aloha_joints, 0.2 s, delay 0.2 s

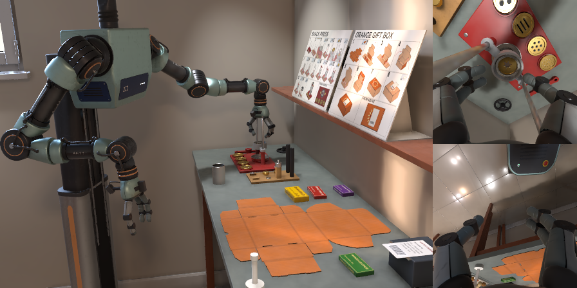R joints -45 7 137 4 -84 -85, 216 -249 81, 14 0 -99, 0 100 0, 74, tips 0 -46 145, 12 45 147, -12 45 147. L joints 30 50 45 42 -88 -57, 452 669 140, 0 0 -100, -91 40 0, 59, tips 0 38 137, 12 -38 139, -12 -38 139. Torso joints 889. Base. Camera 765 -1404 645, -24 94 -25, 97 24 -4
[0.518, 0.868, 0.785, 0.727, -1.528, -0.987, 0.47, 0.000, 0.038, 0.137, 0.012, -0.038, 0.139, -0.012, -0.038, 0.139, -0.782, 0.117, 2.391, 0.073, -1.466, -1.483, 0.59, 0.000, -0.046, 0.145, 0.012, 0.045, 0.147, -0.012, 0.045, 0.147, 0.889, 0.000, 0.000, 0.000]

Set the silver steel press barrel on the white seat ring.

[0.453, 0.882, 1.028, 0.788, -1.692, -0.893, 0.49, 0.000, 0.040, 0.139, 0.012, -0.039, 0.140, -0.012, -0.039, 0.140, -0.784, 0.116, 2.392, 0.073, -1.465, -1.484, 0.59, 0.000, -0.046, 0.145, 0.012, 0.045, 0.147, -0.012, 0.045, 0.147, 0.889, 0.000, 0.000, 0.000]
